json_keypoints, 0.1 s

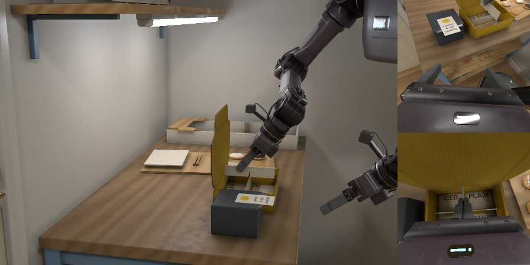R 506 -142 89, 50 -37 -79, -59 -81 0, 2. L 445 206 98, 32 -69 -65, -91 -41 -2, 110. Base. Camera 1147 1045 509, -38 -89 -23, -92 40 0
{"right": {"points": [446.6, -98.1, 182.8, 513.0, -133.2, 88.5, 500.0, -150.9, 88.5]}, "left": {"points": [405.9, 288.7, 176.3, 385.5, 179.7, 96.8, 503.9, 233.2, 99.3]}, "base": [0.0, 0.0, 0.000]}

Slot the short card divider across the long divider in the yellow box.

{"right": {"points": [446.6, -98.8, 181.1, 512.5, -134.5, 86.9, 500.7, -150.7, 86.9]}, "left": {"points": [405.8, 288.6, 176.4, 385.5, 179.7, 96.8, 504.0, 233.2, 99.5]}}
